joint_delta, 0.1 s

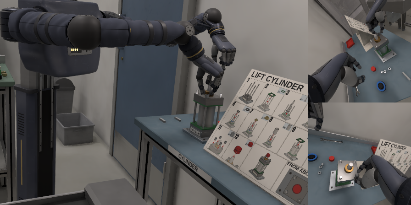R joints 92 10 -89 77 74 -57 48, 604 112 173, -9 18 -98, 88 47 0, 6, tips 17 31 124, 17 60 125, 6 45 62, -11 42 56, -22 42 51. L joints 70 68 -51 102 86 -74 1, 544 330 216, 0 0 -100, -87 50 0, 12, tips 15 -28 124, 15 -66 126, 7 -43 74, -10 -40 66, -22 -39 59. Torso joints 684. Base. Camera 1055 -956 427, -51 82 -26, 84 54 9

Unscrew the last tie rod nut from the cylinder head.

R514486477551374421819501t500499500i499501500m500499503r500500502l500499502 Lt500500500i500501500m500500500r500500500l500500499 B500500500
